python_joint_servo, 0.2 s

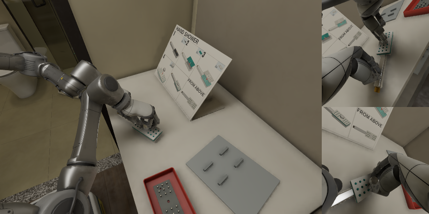R joints 41 15 -47 93 4 -104 83, 666 -82 49, 0 0 -100, 85 -52 0, 22, tips 15 30 134, 25 69 136, 6 69 135, -11 46 60. L joints 43 36 -60 109 31 -66 42, 620 48 34, 0 0 -100, -83 56 0, 2, tips 17 -41 134, 26 -60 135, 7 -59 135, -11 -44 71. Torso joints 779. Base. Camera 521 -482 565, 34 62 -71, 85 -52 -5
right.servo_j([0.719, 0.258, -0.824, 1.623, 0.062, -1.822, 1.446])
right.gripper.move(0.022)
right.move_thumb(0.015, 0.030, 0.134)
right.move_index(0.025, 0.069, 0.136)
right.move_middle(0.006, 0.069, 0.135)
right.move_ring(-0.011, 0.046, 0.060)
left.servo_j([0.757, 0.627, -1.047, 1.900, 0.544, -1.145, 0.737])
left.gripper.move(0.002)
left.move_thumb(0.017, -0.041, 0.134)
left.move_index(0.026, -0.060, 0.135)
left.move_middle(0.007, -0.059, 0.135)
left.move_ring(-0.011, -0.044, 0.071)
torso.move(0.779)
base.move(0.000, 0.000, 0.000)

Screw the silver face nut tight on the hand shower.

right.servo_j([0.703, 0.330, -0.839, 1.697, 0.129, -1.697, 1.289])
right.gripper.move(0.025)
right.move_thumb(0.015, 0.028, 0.134)
right.move_index(0.025, 0.071, 0.136)
right.move_middle(0.006, 0.070, 0.135)
right.move_ring(-0.011, 0.045, 0.061)
left.servo_j([0.746, 0.623, -1.053, 1.889, 0.530, -1.132, 0.735])
left.gripper.move(0.006)
left.move_thumb(0.016, -0.037, 0.135)
left.move_middle(0.007, -0.060, 0.135)
left.move_ring(-0.011, -0.044, 0.072)
